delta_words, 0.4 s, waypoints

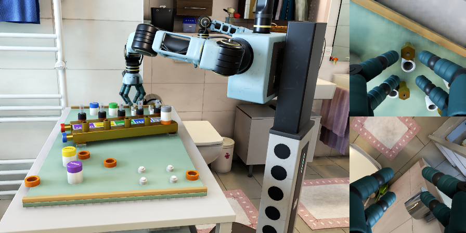R 152 245 1656, 0 100 0, -57 0 -82, 34, tips 18 -25 131, 19 25 131, -19 25 131, -19 -24 131. L -178 377 1354, 0 100 0, 82 0 57, 23, tips 19 20 130, 19 -19 130, -19 -19 130, -19 19 130. Base. Camera 432, 1 31 95, 100 -4 0

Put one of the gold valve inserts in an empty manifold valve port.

R right 0 close 1t500500500i500500500m500500500r500500500 L down 10 away 1 tipaway 0 open 4t500501500i500497500m500497501r500503501
